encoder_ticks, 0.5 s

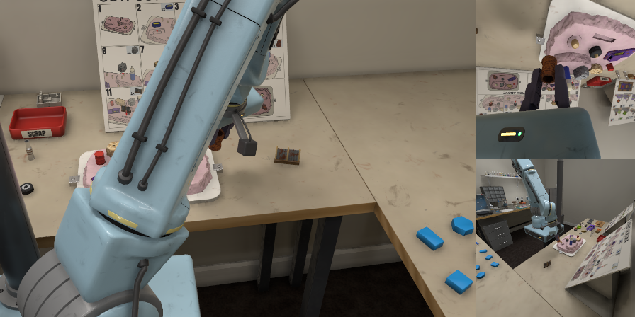R joints -27 30 40 123 -13 26 -60, 245 401 114, -16 28 -95, -87 -50 0, 21. Torso joints 506. Camera 134 -321 631, 17 77 -61, 98 -18 4
1740,2390,2499,3452,1898,2344,1368,21,506

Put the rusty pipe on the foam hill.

1788,2399,2565,3559,1957,2206,1370,15,506
